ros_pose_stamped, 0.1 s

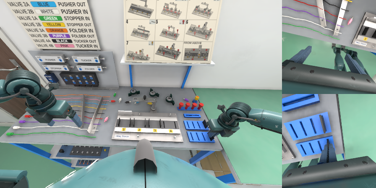R 351 -369 38, 0 0 -100, 0 -100 0, 3. L 314 326 187, 0 0 -100, 0 -100 0, 110. Base. Head 2 44. Camera 111 2 564, 72 2 -70, 3 -100 0
right_pose: {position: {x: 0.3511, y: -0.3687, z: 0.0376}, orientation: {x: -1.000, y: 0.001, z: 0.000, w: 0.000}}
right_gripper: {position: 0.0030}
left_pose: {position: {x: 0.3142, y: 0.3256, z: 0.1873}, orientation: {x: 1.000, y: 0.000, z: -0.002, w: 0.001}}
left_gripper: {position: 0.1100}
base: {forward: 0.0000, left: 0.0000, turn_left: 0.000}
head: {pan: 0.030, tilt: 0.772}

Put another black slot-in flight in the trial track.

right_pose: {position: {x: 0.3528, y: -0.3609, z: 0.0519}, orientation: {x: -1.000, y: 0.001, z: 0.000, w: 0.000}}
right_gripper: {position: 0.0000}
left_pose: {position: {x: 0.3142, y: 0.3256, z: 0.1873}, orientation: {x: 1.000, y: 0.000, z: -0.001, w: 0.001}}
